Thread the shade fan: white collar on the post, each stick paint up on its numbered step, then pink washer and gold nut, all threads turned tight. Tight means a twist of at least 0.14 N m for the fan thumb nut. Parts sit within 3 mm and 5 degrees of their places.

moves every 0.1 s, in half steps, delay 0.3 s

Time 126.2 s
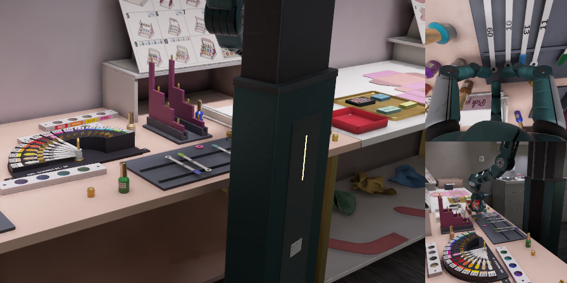C520 R544633661496600498400496493020t500482636i516509636m484509636e509547604

hold
hold
hold
hold
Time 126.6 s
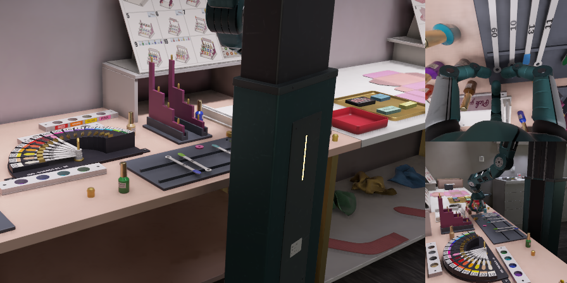C520 R545633662497600498400496494020t500482636i516509636m484509636e510546606

R498510499500498500500
R497520497500496500500
R496520499
R498516499
R499512502
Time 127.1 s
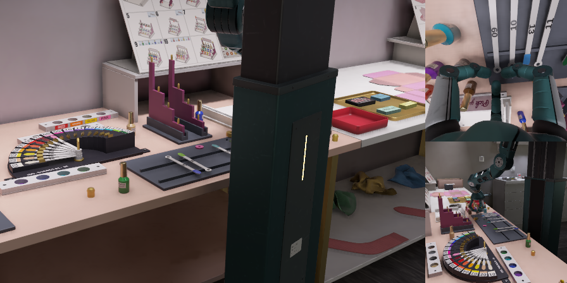C520 R545635662496600498400496493020t500482636i516509636m484509636e510546606

R500508500
hold
hold
Rt500503500i498499500m502499500
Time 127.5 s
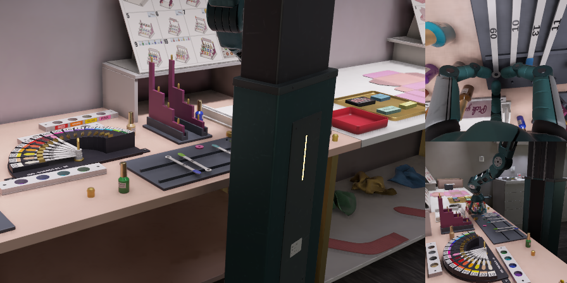C520 R544638662497600498400496492020t500482636i516509636m484509636e511546608

Rt500505500i496498500m504498500
Rt500505500
Rt500504500i496498500m504498500
Rt500501499i498499499m502499499
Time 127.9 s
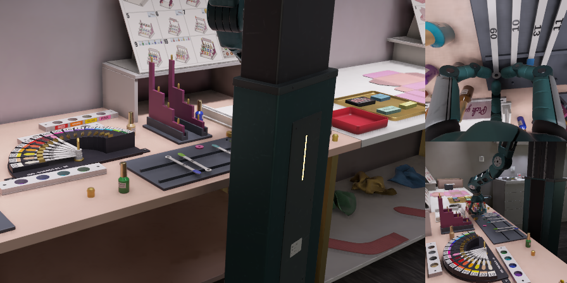C520 R544638662497600498400496492018t500483636i515509636m485509636e511545608

Rt500503498i496497497m505497497
Rt500502498m503498497
hold
Rt500502499i497498498m503498498
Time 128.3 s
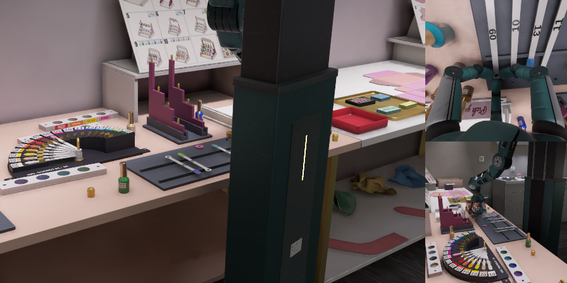C520 R544638662497600498400496492010t500487636i512507636m489507636e511545608

hold
hold
R500496500
R500490500
